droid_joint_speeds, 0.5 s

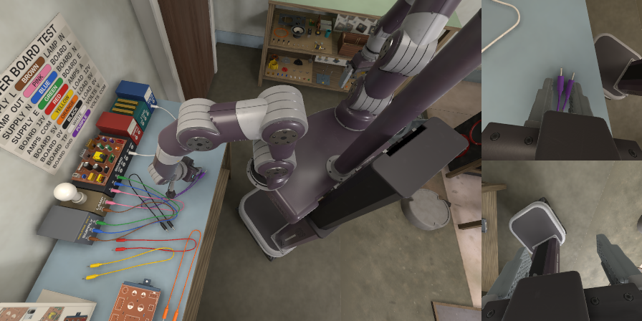R joints 52 -5 17 141 0 28 -31, 189 -353 226, 0 0 -100, -35 -94 0, 94. L joints 58 5 83 68 35 48 -152, 277 354 70, 21 -46 -86, -91 -41 0, 26. Torso joints 762. Base. Camera -104 428 872, 35 -27 -90, -56 -82 4

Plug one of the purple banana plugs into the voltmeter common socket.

[0.00, -0.03, 0.01, -0.02, 0.00, 0.03, 0.00, 0.00, 0.06, 0.07, -0.09, 0.09, -0.10, -0.01, -0.15, 0.76, -0.005, 0.000, 0.000, 0.000]
